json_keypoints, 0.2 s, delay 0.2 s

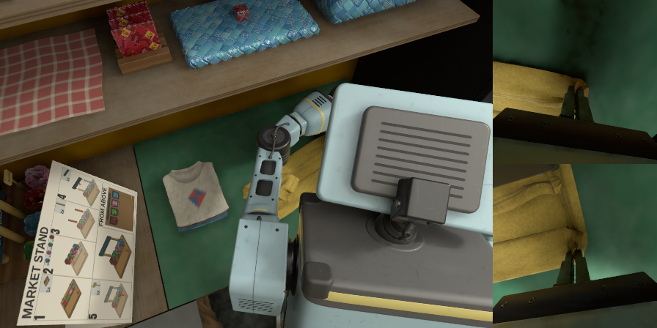R 530 -52 16, 1 0 -100, 65 -76 1, 5. L 628 37 16, -1 0 -100, 66 -75 0, 4. Base. Camera -95 228 980, 51 10 -86, 12 -99 -4
{"right": {"points": [528.7, -51.0, 136.3, 521.6, -42.1, 16.2, 537.9, -60.9, 16.4]}, "left": {"points": [629.1, 37.5, 136.2, 636.2, 28.4, 16.2, 620.5, 46.4, 16.2]}, "base": [0.0, 0.0, 0.000]}

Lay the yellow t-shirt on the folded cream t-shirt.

{"right": {"points": [527.7, -50.0, 146.7, 522.2, -43.4, 26.6, 535.2, -58.5, 26.9]}, "left": {"points": [626.9, 39.2, 147.4, 633.8, 31.3, 27.5, 620.7, 46.4, 27.4]}, "base": [0.0, 0.2, 0.000]}
